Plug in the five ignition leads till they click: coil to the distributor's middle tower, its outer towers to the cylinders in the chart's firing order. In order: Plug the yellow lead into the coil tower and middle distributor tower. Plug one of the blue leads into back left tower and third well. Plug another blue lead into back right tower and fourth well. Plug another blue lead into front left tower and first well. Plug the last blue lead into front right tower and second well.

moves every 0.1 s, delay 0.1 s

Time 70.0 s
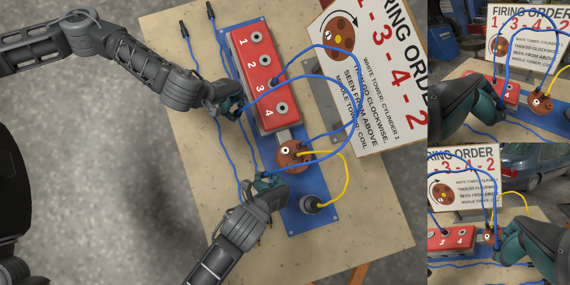C581 R540722263485583554598518499004t517534624i516560625m506545563r490543555e462697173 L522720305533585458442483420007t515470624i516439625m506455563r490457556e421708352

R546517515503501490500 L548514516502499493500
R546516515503501490500 L548515516503500492500e510492476
R544515514503500491500 L545518514503500491500e510492474
R540515513503500491500 L541519513503500490500e509493473
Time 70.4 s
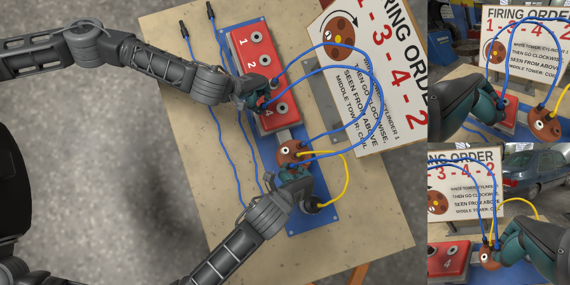C581 R562730271497582558600504500004t517534623i516560625m506545563r490543555e467700188 L544727313542582462441493420007t515470624i516439625m506455563r490457556e425705341

R530515510502501493500 L531518510503500491500e505495479
R521514506501501495500 L521515507502499492500e503495486
R512512504 L512512504502499494500
R506510502t500525490 L508508503501500495500
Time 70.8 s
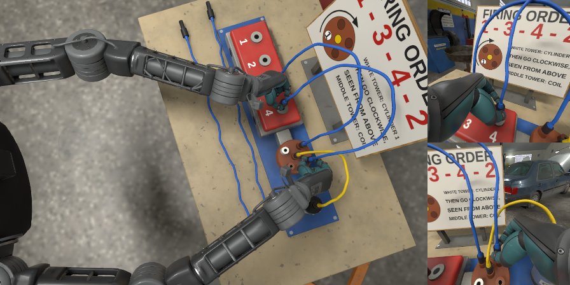C581 R571735274502580559600497500004t517534623i516560625m506545563r490543555e468703199 L554733316550579464441501419007t515470624i516440625m506455563r490457556e426703334

R502506500
hold
hold
hold
